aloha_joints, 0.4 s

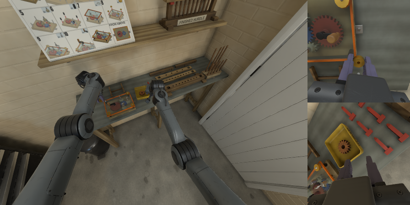R joints 47 -19 -9 53 8 -72 24, 729 26 98, 45 22 -87, -17 -93 -32, 35. L joints 70 6 6 18 62 -87 122, 673 393 89, -1 -1 -100, -20 98 -1, 26. Torso joints 667. Base. Head 0 56. Camera 231 0 709, 56 0 -83, 0 -100 0
[1.219, 0.108, 0.099, 0.317, 1.077, -1.515, 2.128, 0.27, 0.817, -0.337, -0.162, 0.919, 0.148, -1.259, 0.423, 0.37, 0.667, 0.000, 0.000, 0.000, -0.002, 0.978]

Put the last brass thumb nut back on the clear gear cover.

[1.265, 0.083, 0.137, 0.234, 0.976, -1.450, 2.593, 0.16, 0.817, -0.337, -0.161, 0.920, 0.147, -1.260, 0.423, 0.37, 0.667, 0.000, 0.000, 0.000, -0.002, 0.978]
